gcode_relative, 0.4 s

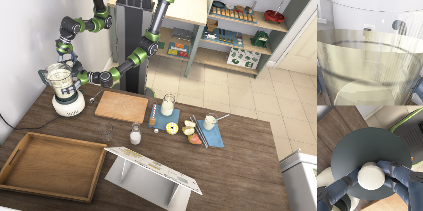R 365 -296 180, 0 0 -100, -87 50 0, 22, tips 0 -21 144, 12 18 145, -12 20 145. L 549 -250 203, 65 -76 0, -76 -65 0, 105, tips 0 60 145, 12 -63 146, -12 -61 146. Base. Camera 1220 289 1010, -63 0 -78, -15 98 12

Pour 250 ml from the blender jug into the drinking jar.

T1 G91 G1 X0.0 Y0.0 Z0.0 A0.0 B0.0 C0.0 S7.3
T2 G91 G1 X0.5 Y0.4 Z-9.5 A0.0 B0.0 C0.0 S90.1
